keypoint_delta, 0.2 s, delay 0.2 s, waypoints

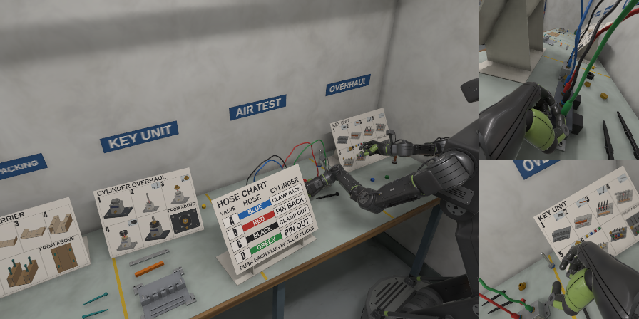R 577 851 1408, -85 49 17, 21 2 98, 12, tips 17 28 107, 17 66 108, 6 44 74, -10 40 66, -21 39 60. L 251 1005 1314, -67 60 43, 58 6 81, 0, tips 21 -39 105, 20 -51 104, 6 -44 71, -10 -41 63, -21 -39 58. Base. Camera 1055, -2 52 85, 100 5 0

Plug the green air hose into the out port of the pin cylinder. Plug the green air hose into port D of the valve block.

R499501500500499506499499497t500500500i500500500m500500500r500500500l500500500 L494494499504500506497500496t496508502i498488504m500500502r500500501l500500502 B500500500
